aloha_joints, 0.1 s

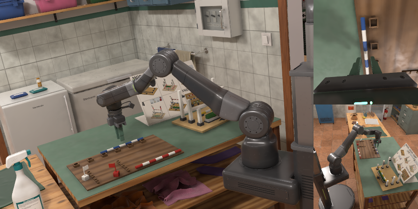R joints -14 62 45 0 73 -54, 744 103 59, 0 0 -100, -93 37 0, 28. Torso joints 470. Base. Camera -603 1297 763, 64 -71 -30, -77 -62 -16
[-0.244, 1.081, 0.785, -0.002, 1.272, -0.943, 0.26, 0.470, 0.000, 0.000, 0.000]

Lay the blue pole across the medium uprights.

[-0.244, 1.084, 0.787, -0.002, 1.266, -0.943, 0.26, 0.470, 0.000, 0.000, 0.000]
